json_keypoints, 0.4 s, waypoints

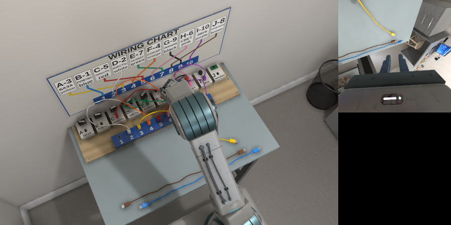R 436 -134 200, -43 -50 -76, 16 -86 48, 22. Base. Camera 41 237 1358, 39 -20 -90, -44 -90 1
{"arm": {"points": [486.8, -74.6, 290.6, 432.2, -116.3, 190.0, 439.0, -152.3, 209.9]}, "base": [0.0, 0.0, 0.000]}

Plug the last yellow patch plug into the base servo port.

{"arm": {"points": [452.9, -144.2, 209.0, 380.9, -199.2, 127.6, 406.7, -230.7, 136.8]}}
